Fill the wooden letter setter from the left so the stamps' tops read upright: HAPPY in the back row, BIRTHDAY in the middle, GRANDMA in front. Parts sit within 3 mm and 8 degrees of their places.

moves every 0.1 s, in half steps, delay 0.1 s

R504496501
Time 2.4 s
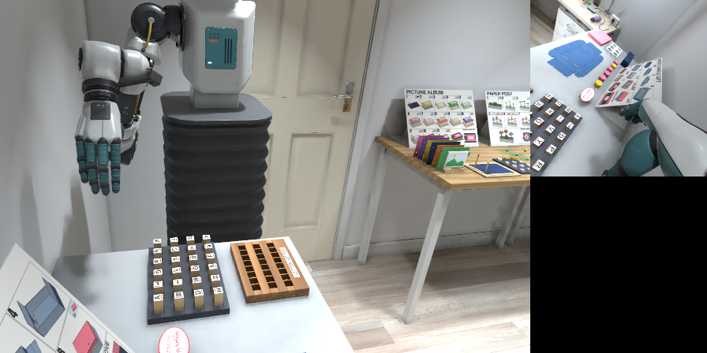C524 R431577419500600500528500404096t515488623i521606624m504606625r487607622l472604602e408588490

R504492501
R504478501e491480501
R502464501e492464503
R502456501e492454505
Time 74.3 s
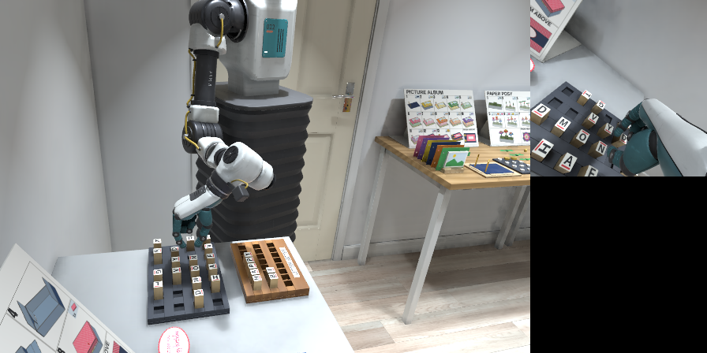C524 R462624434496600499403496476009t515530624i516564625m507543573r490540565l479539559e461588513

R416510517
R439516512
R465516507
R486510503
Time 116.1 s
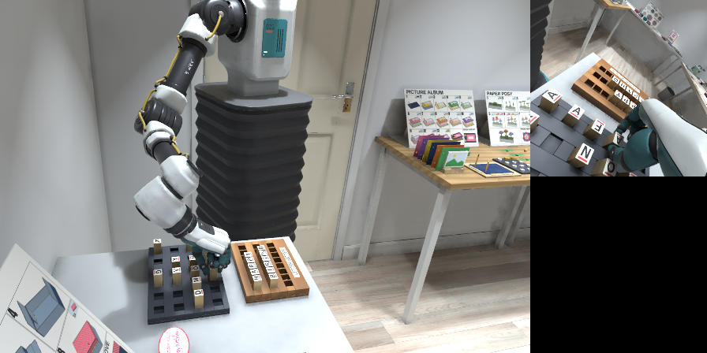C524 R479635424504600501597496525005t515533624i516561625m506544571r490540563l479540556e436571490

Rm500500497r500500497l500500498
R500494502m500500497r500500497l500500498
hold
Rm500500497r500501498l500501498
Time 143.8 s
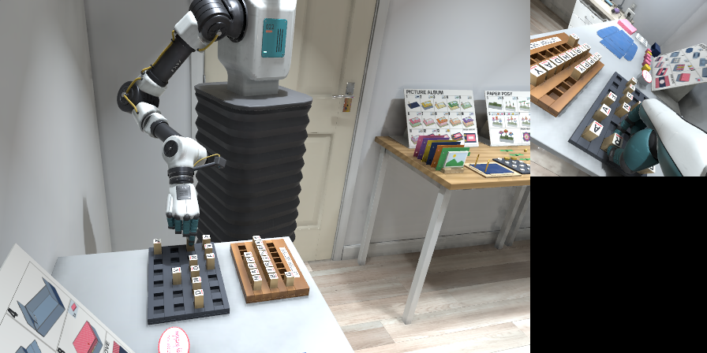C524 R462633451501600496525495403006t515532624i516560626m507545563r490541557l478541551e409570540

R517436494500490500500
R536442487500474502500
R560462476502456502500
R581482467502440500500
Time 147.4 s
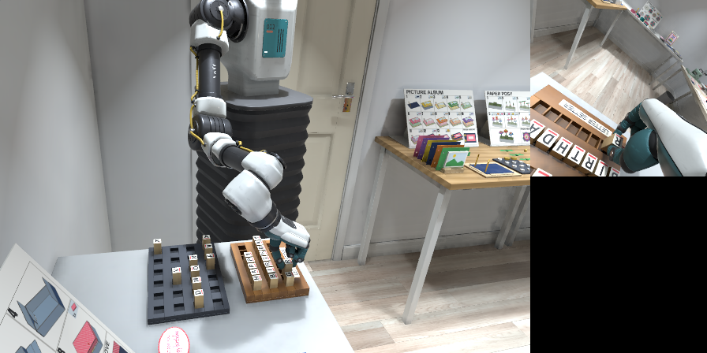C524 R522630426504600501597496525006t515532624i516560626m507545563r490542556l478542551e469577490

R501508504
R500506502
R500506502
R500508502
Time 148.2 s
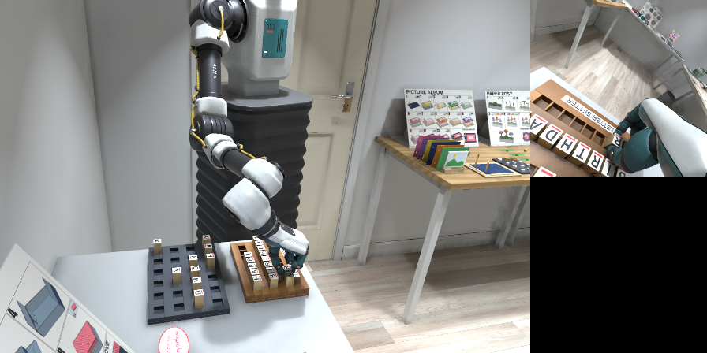C524 R522635427504600501597496525006t515532624i516560626m507545563r490542556l478542551e470577490

R502494502t500498500i500502500r500499500
R503490504t500496500i500504500r500499500
R505488503t500493500i500507500m500500502r500499501l500499501
R503490504t500495500r500500503l500498504
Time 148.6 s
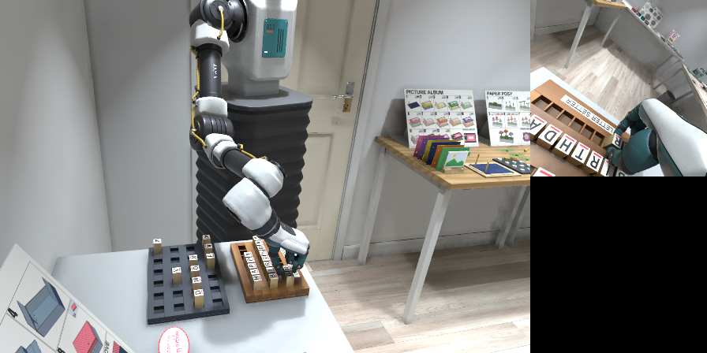C524 R522634426504600501597496525011t515529624i516563626m507545563r490542557l478542551e470577490

R501494504500502500500m500499507r500499504l500499503
Rm499500506r500499507l501499505
Ri499500500m499500506r500499505
Rm500499504r500500504l501499504
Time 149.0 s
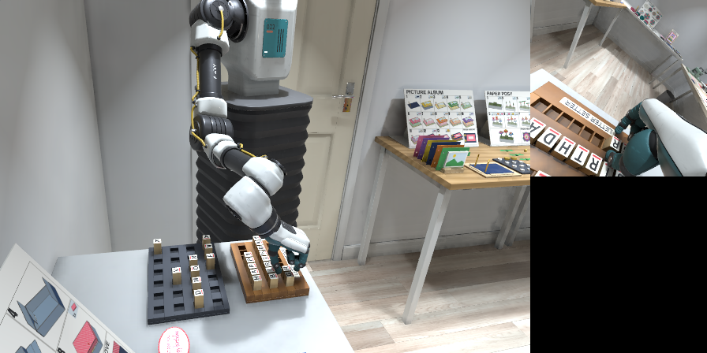C524 R522633427504600501597496524017t515525624i516569626m506544570r490540563l478540556e470577491

Rm500499504r500500502l500500502
Rm500500502l500500502
R500488502r500500501
R500474502
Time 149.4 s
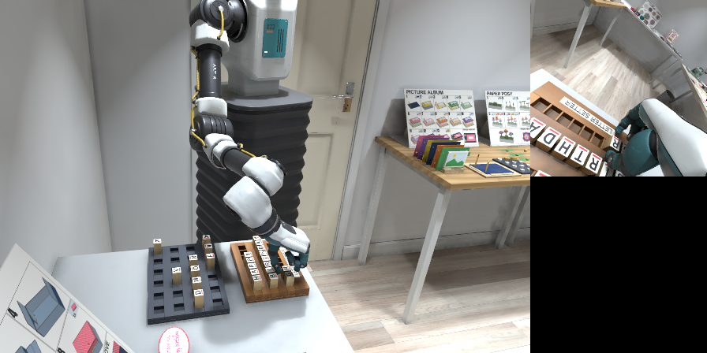C524 R522633427504600501597496524016t515525624i515569626m506543574r490540566l479539559e470577491

R489462506498500500500t500502500i500496499
R466462515496500499500t500507499i501491498m500500499r500500499l500500499
R434466526493500497500t500502500i500497500m500500501r499500500l501500500
R402476540491500498500t500505499i500495499m500500499r500500499l500500499
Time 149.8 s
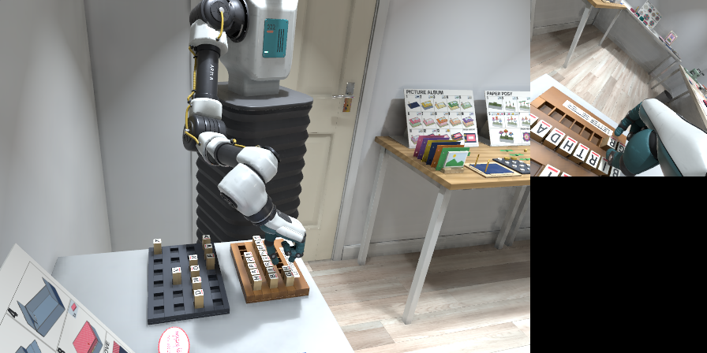C524 R518627428505600499597496524010t515529624i516563625m506543573r490540566l479539559e465578492

R379484549489500498500t500499500i500503500m500500501r500500501l500500501
R368492553487500496500i500502500
R370498553487500496500
R383506548489498496500
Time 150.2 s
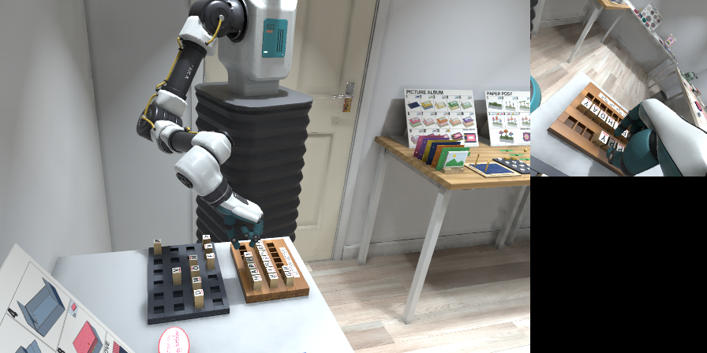C524 R493624437506599490597496524011t515529624i516564625m506543574r490540566l478539560e434577501

R404512540491498498500l500500499
R434518528493500497500
R461518518
R483510507
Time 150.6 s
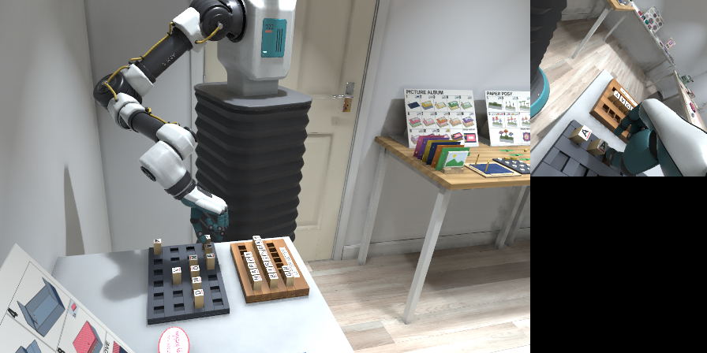C524 R476627443508598485597496525011t515528624i515565625m506543574r490540567l478539559e407559505

hold
hold
hold
hold
hold
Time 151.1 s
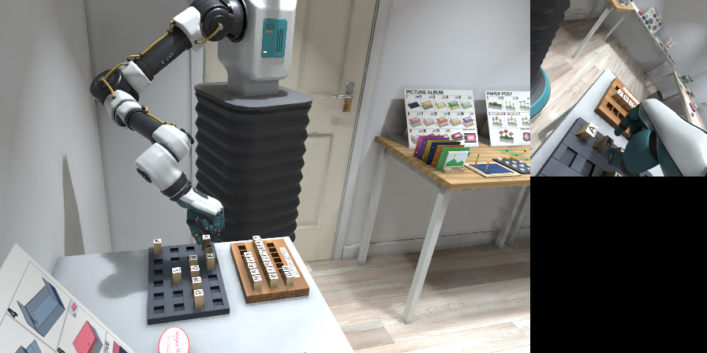C524 R474628444509598484597495525011t515528624i515565625m506543574r490540567l478539559e405557505

R504498499
hold
R504500501
hold
R502498502
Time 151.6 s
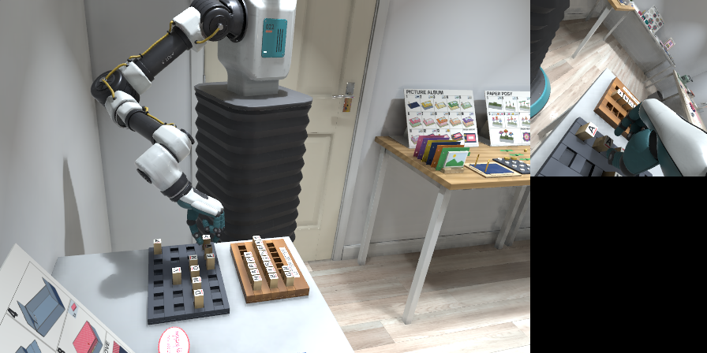C524 R474629444509598484597495525011t515528624i515565625m506543574r490540567l478539559e405558505

hold
R502502502
R502514502
R502524502
R502526500
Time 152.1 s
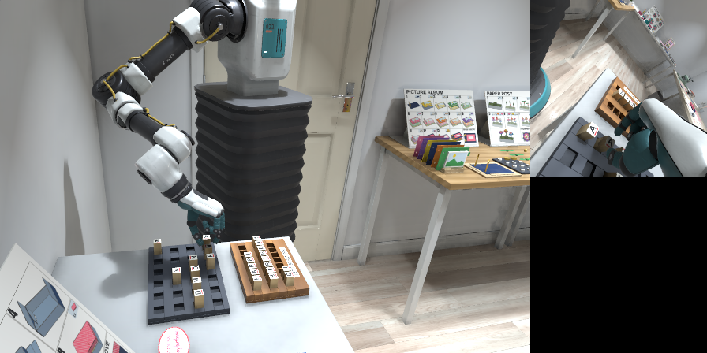C524 R474630444509598484597495525011t515528624i515565625m506543574r490540567l478539559e406559506

R502520500t500504500i500497500
R502512500
R502504502i500496500
R502500502t500503500i500496500
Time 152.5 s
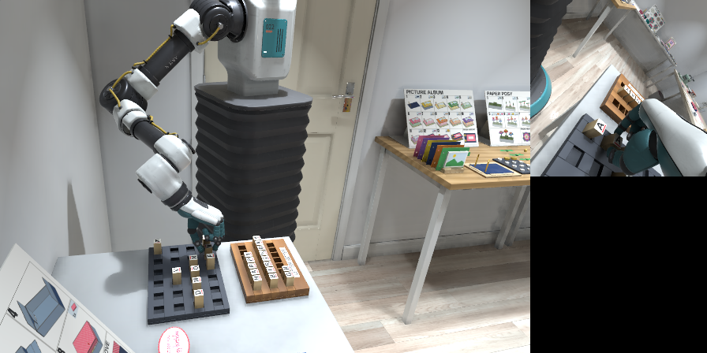C524 R474635444509598485597495525008t515531624i516563625m506543574r490540567l478539559e409564508

Rt500501500i500499500
Rt501505498i501495498m500500499r500500498l501500499
Rt501509497i502491497m500500497r500500497l501500497
Rt501510497r500500497
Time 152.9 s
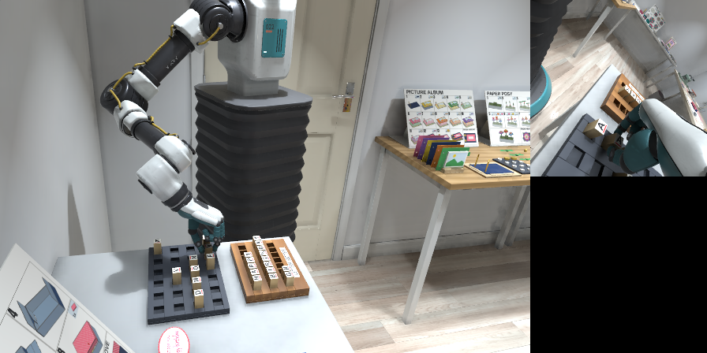C524 R474635444509598484597495525006t515532624i516562625m506543574r490540566l478539559e409564508

R502488500i501491497m500500497r500500497l501500497
R502476500m500500497r500500497
R502456500m500500497r500500497l501501498
R502440500498502500500t501510497m500500497r500500497l500500498
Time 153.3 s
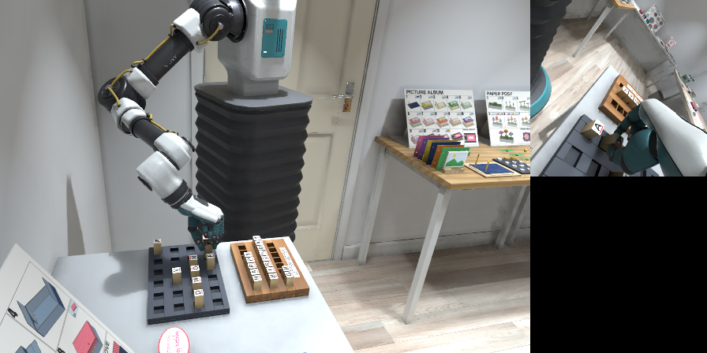C524 R474633444508598484597496525005t515532624i516561625m506544570r490540562l479539555e408562507

R503438495498512500500
R505448493500528500500m500500497r500501497l500500498
R507468484502546500500
R510486480500562500500m500500497
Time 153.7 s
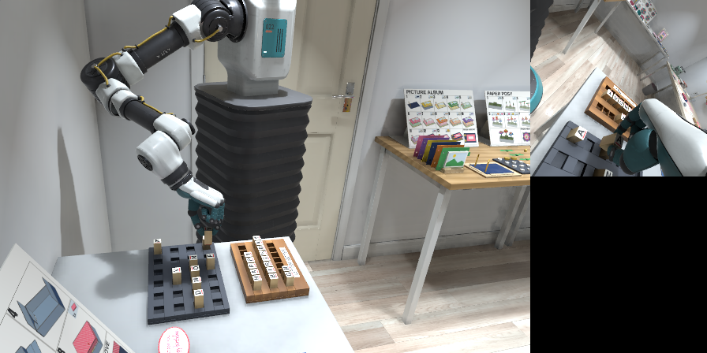C524 R474622443507598483599496516005t515532624i516561625m507544567r490540559l479539553e400550503

R513496475500572500500m500500497r500501498l500501499
R513496475500576500500
R513498473498578500500m500501499r499501499l500501499
R513498471498580500500
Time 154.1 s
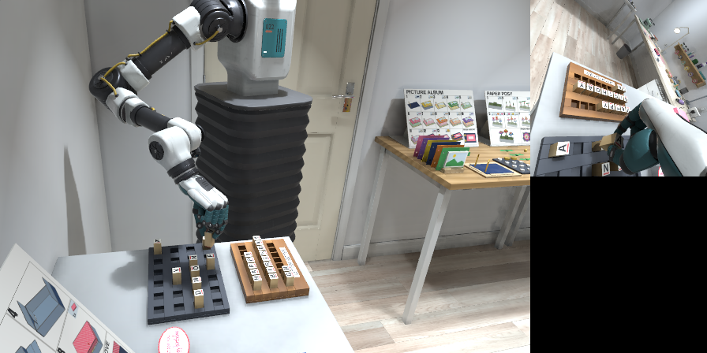C524 R476620438497599483593496463005t515533624i516561625m507544563r490542556l479541551e402557511

R514498471498580500500
R516498470498580502500r500501499l500501500
R519500472498582502500
R519500474500582502500
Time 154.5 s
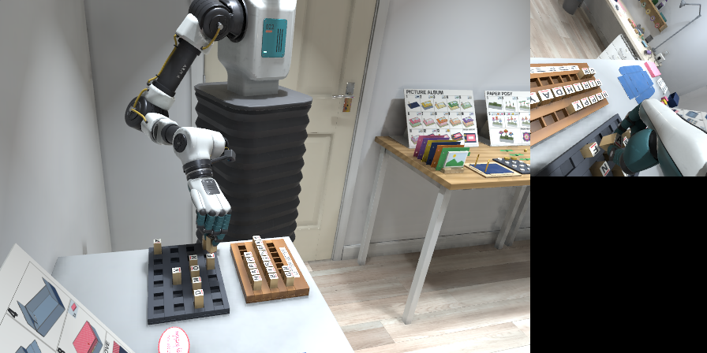C524 R478620432490598486565495424005t515533624i516561625m507545563r490542556l478541551e420577522

R522500475500580502500
R524500477500580502500
R529500480500580502500
R531498482500582502500
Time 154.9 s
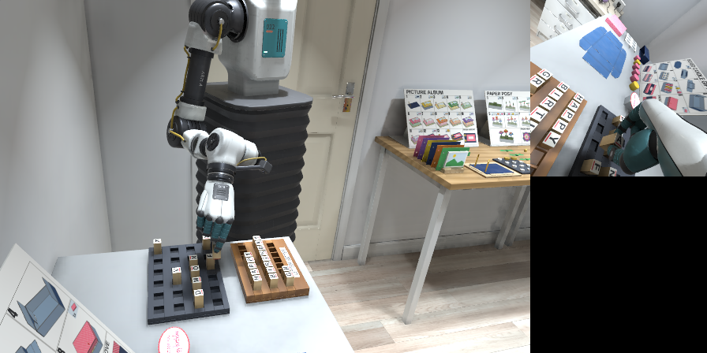C524 R482620427484599495507496400005t516533624i516561625m507545563r490543556l478542551e448588524

R538498484500582502500
R545498489501582504500
R554498495500580502500
R564498501500580502500
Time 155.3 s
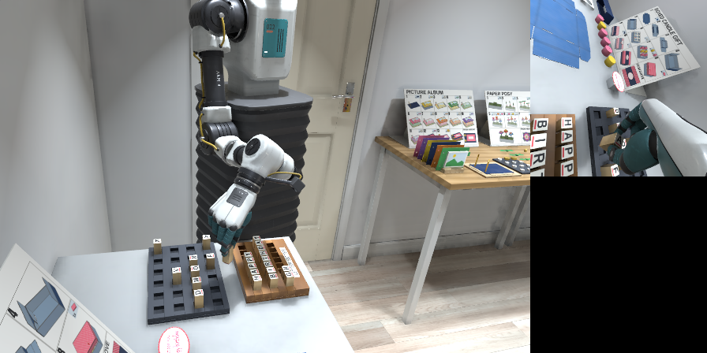C524 R489621424483598504451495413005t516533624i516561625m507545563r490543556l478542551e472588517

R578498513502578502500
R595496524502578500500
R602494530500570500500
R597494534500556500500
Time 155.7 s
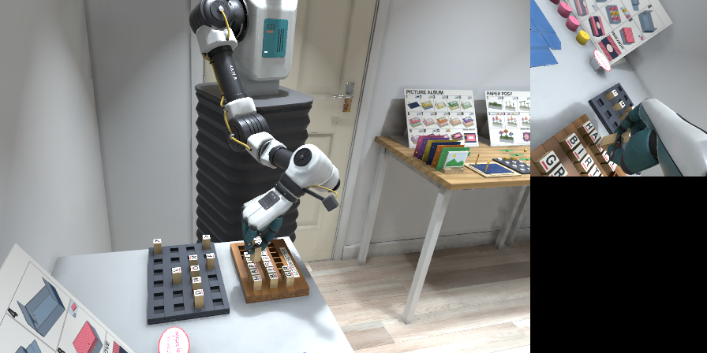C524 R506621427488598513413496451005t516533624i516561625m507545563r490543556l478542551e494579506

R573500530500538500500
R547506521500524500500
R522520510500512500500
R511530502
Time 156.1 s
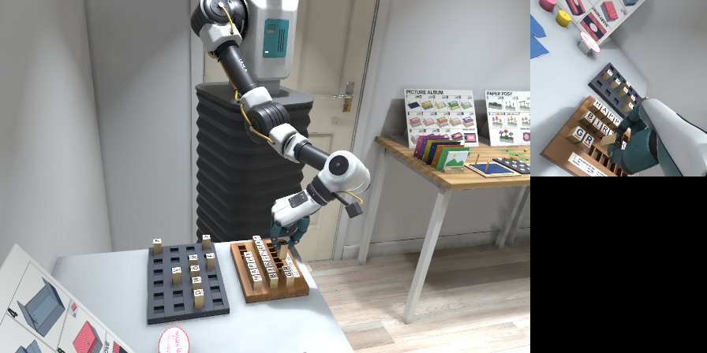C524 R519622432491598516404495474005t516533624i516561625m507545563r490543556l478542551e507569500

R502532500
R502522498
R502510498
hold
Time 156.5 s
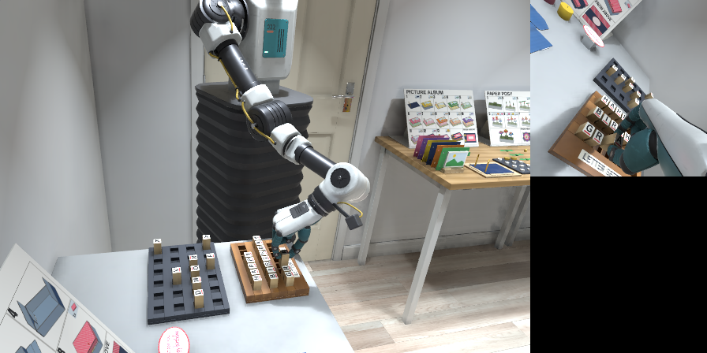C524 R520628432491598516403495475005t516533624i516561625m507545563r490543556l478542551e508567498

hold
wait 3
R499496504
hold
hold
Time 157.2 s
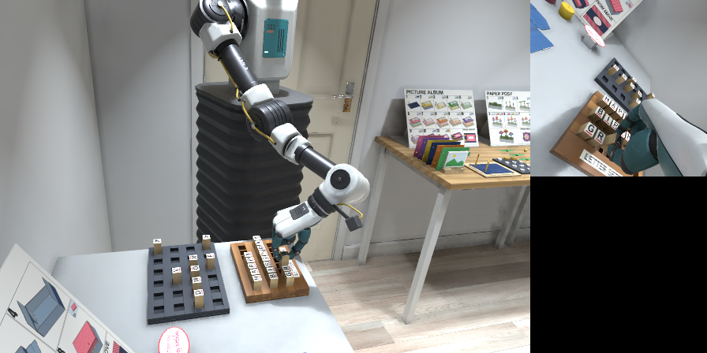C524 R520628431491598516403495475005t516533624i516561625m507545563r490543556l478542551e508567498

hold
hold
R501502504
R501506504
R501508504
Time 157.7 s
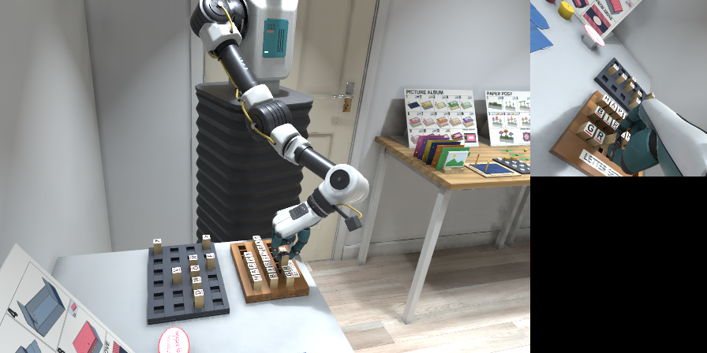C524 R520629432491598516403495475005t516533624i516561625m507545563r490543556l478542551e508567498

R501508504
R500508502
R500508502
R500506502
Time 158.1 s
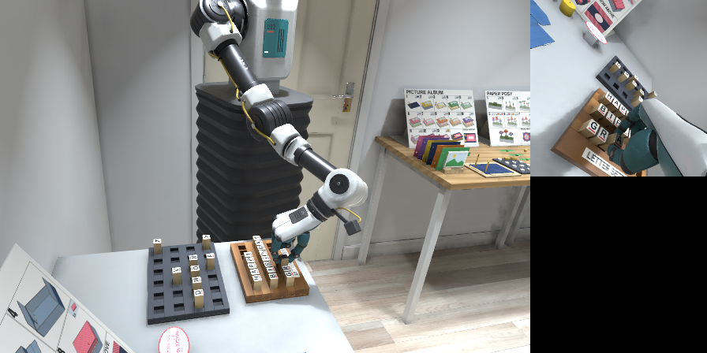C524 R520631432491598516403495475005t516533624i516561625m507545563r490543556l478542551e508567498

R500506502
R500506502
R500506502
R500508502
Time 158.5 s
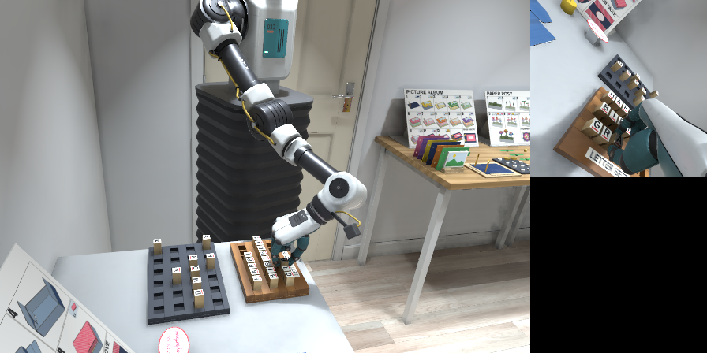C524 R520633432491598516403495475005t516533624i516561625m507545563r490543556l478542551e508566497

R500506502t500506499i501494499
R503500504t500501500i500499500
R503494504t500498500i500502500
R505488503t500496500i500504500
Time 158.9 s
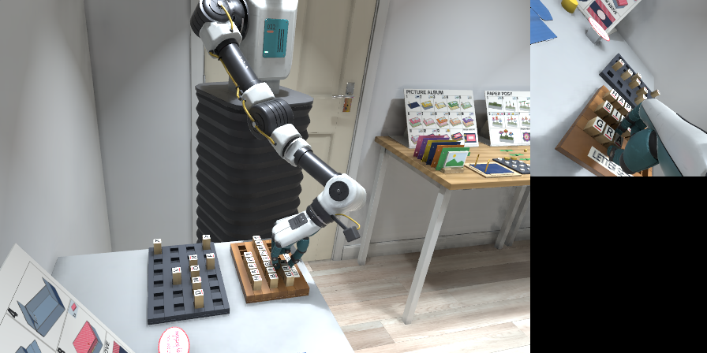C524 R520635432491598516403495475007t515532624i516562625m507545563r490543556l478542551e508566496

R503486504
Rt500497500i500503500m500500501r500500501l500500501
Rt500498500i500502500m500499505r500500503l501498503
Rt500498500i500502500m500498507r500497505l501497504
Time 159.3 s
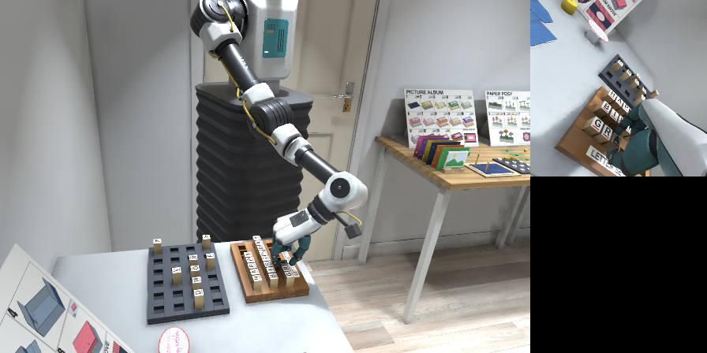C524 R521633432491598516403495475013t515528624i516566625m507545564r490543556l478542551e508566497

Rt500498500m500499507r500498506l500499504
Ri499501500m500499504r500500504l500499503
R501488504m500500502r500500504
R501472504m500500502r500500502l501500502
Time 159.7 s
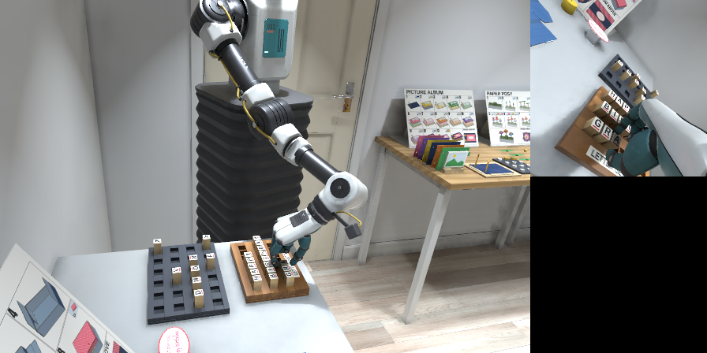C524 R521633432491598516403495475014t515526624i515568625m507543571r490541563l478539556e508566497

R490462502t500501500i500498500m499501503r500499503l501500503
R470460502498500498500t500506499i501493499m499501500r500500501l501500501
R440468504494500499500t500501500i500498500m500501501r500500501l500500501
R413476503491500498500t500505500i500495499m500500499r500500499
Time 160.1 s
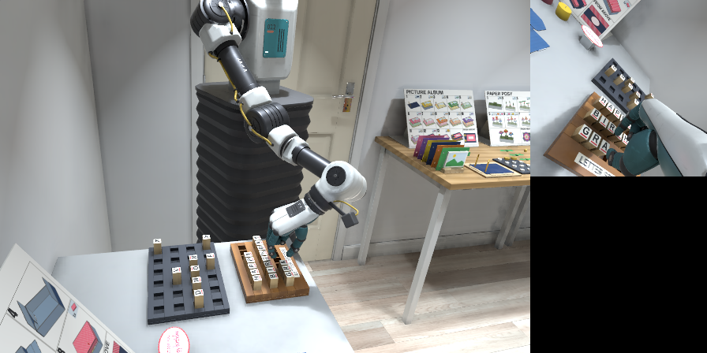C524 R517627432492599515403496475010t515529623i516564625m506543573r490540565l479539559e506569499

R395484505491500498500t500499501i499500500m500500501r500500501l500500501
R387492505489500498500t501503499i501495499m500500499r500500499l501500500
R382496503489500498500t500498501i500503501m500500502r500500501l500500501
R382496503489500498500
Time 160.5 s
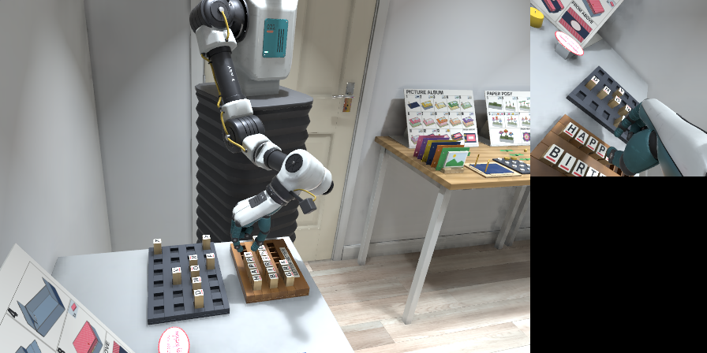C524 R495624432494600508403496475007t515531623i516562625m506543573r490540565l479539559e491581507

R389500504490500500500
R403506503492500500500t500499500
R421512502492500500500
R443516501494500499500
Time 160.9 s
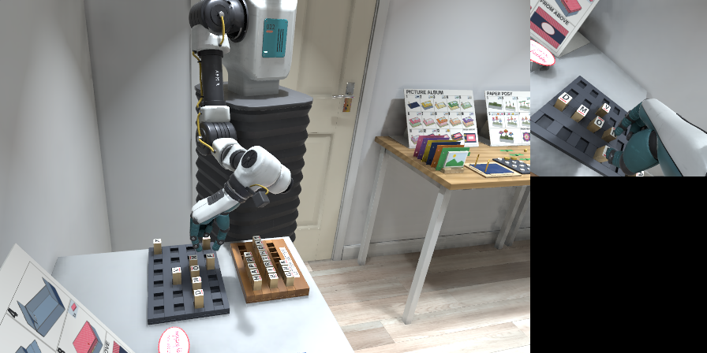C524 R473625432495600501403496475012t515528625i515566626m506543575r490540566l478539560e471587511

R468516502
R488508502
R498500502
hold
